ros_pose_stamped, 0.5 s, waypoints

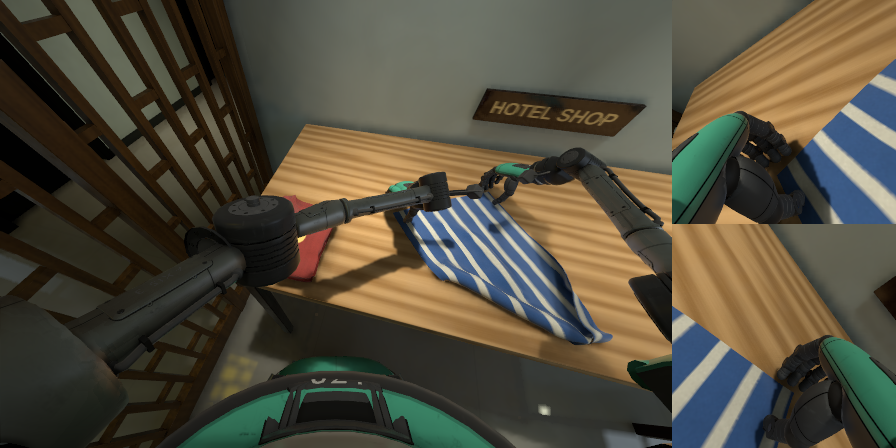R 606 -476 822, 3 2 -100, 96 28 3, 42, tips 15 18 124, 21 75 125, 4 76 125, -13 76 122, -28 78 109. L 535 -197 822, 3 0 -100, -100 -7 -3, 41, tips 15 -19 124, 21 -75 126, 4 -75 126, -13 -76 122, -28 -78 110. Base. Head 0 48. Camera 117 0 1322, 60 0 -80, 0 -100 0
right_pose: {position: {x: 0.6058, y: -0.4759, z: 0.8216}, orientation: {x: 0.600, y: 0.800, z: 0.015, w: 0.005}}
right_gripper: {position: 0.0421}
right_thumb: {thumb_x: 0.0150, thumb_y: 0.0183, thumb_z: 0.1242}
right_index: {index_x: 0.0210, index_y: 0.0750, index_z: 0.1248}
right_middle: {middle_x: 0.0038, middle_y: 0.0757, middle_z: 0.1249}
right_ring: {ring_x: -0.0128, ring_y: 0.0755, ring_z: 0.1217}
right_little: {little_x: -0.0281, little_y: 0.0782, little_z: 0.1094}
left_pose: {position: {x: 0.5351, y: -0.1972, z: 0.8220}, orientation: {x: -0.731, y: 0.682, z: -0.012, w: 0.012}}
left_gripper: {position: 0.0411}
left_thumb: {thumb_x: 0.0151, thumb_y: -0.0189, thumb_z: 0.1240}
left_index: {index_x: 0.0209, index_y: -0.0749, index_z: 0.1255}
left_middle: {middle_x: 0.0040, middle_y: -0.0750, middle_z: 0.1256}
left_ring: {ring_x: -0.0127, ring_y: -0.0760, ring_z: 0.1217}
left_little: {little_x: -0.0279, little_y: -0.0783, little_z: 0.1096}
base: {forward: 0.0000, left: 0.0000, turn_left: 0.000}
head: {pan: 0.001, tilt: 0.839}

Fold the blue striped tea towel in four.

right_pose: {position: {x: 0.6065, y: -0.4752, z: 0.8127}, orientation: {x: 0.599, y: 0.800, z: 0.015, w: 0.006}}
right_thumb: {thumb_x: 0.0151, thumb_y: 0.0182, thumb_z: 0.1242}
right_index: {index_x: 0.0210, index_y: 0.0752, index_z: 0.1245}
right_ring: {ring_x: -0.0128, ring_y: 0.0754, ring_z: 0.1217}
right_little: {little_x: -0.0280, little_y: 0.0781, little_z: 0.1094}
left_pose: {position: {x: 0.5351, y: -0.1967, z: 0.8152}, orientation: {x: -0.731, y: 0.682, z: -0.012, w: 0.012}}
left_thumb: {thumb_x: 0.0152, thumb_y: -0.0186, thumb_z: 0.1240}
left_index: {index_x: 0.0209, index_y: -0.0758, index_z: 0.1251}
left_middle: {middle_x: 0.0040, middle_y: -0.0746, middle_z: 0.1252}
left_ring: {ring_x: -0.0127, ring_y: -0.0764, ring_z: 0.1216}
